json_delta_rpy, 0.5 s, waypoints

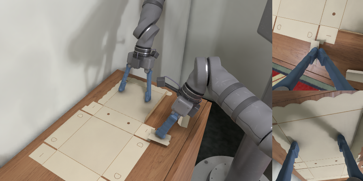R 573 -150 816, 23 25 -94, -73 68 0, 110. L 531 93 842, 44 -1 -90, -57 -78 -27, 0. Camera 712 566 1426, -15 -76 -63, -98 20 0

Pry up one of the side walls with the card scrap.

{"right": {"position": {"x": -1.0, "y": 0.2, "z": -10.0}, "rotation": {"roll": -0.1, "pitch": 0.0, "yaw": 0.2}}, "left": {"position": {"x": 24.1, "y": 49.2, "z": -14.3}, "rotation": {"roll": -0.2, "pitch": 0.1, "yaw": 0.0}}}
